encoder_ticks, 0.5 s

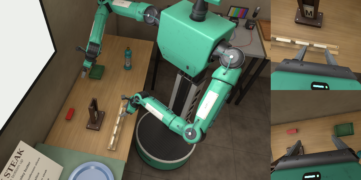R joints 26 80 -49 121 -131 79 99, 449 -485 254, 20 -28 -94, -81 -59 1, 110. L joints 44 12 -96 99 22 -59 -136, 410 -145 101, 29 -43 -86, -82 -57 1, 66. Torso joints 839. Base. Camera 953 453 1281, -47 -44 -77, -72 69 5
2339,2953,1495,3430,557,2945,3171,110,2553,2183,957,3171,2301,1373,502,66,839,0,0,2048

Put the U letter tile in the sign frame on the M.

2339,2954,1495,3430,558,2944,3171,110,2577,2326,991,3143,2290,1613,442,66,839,0,0,2048
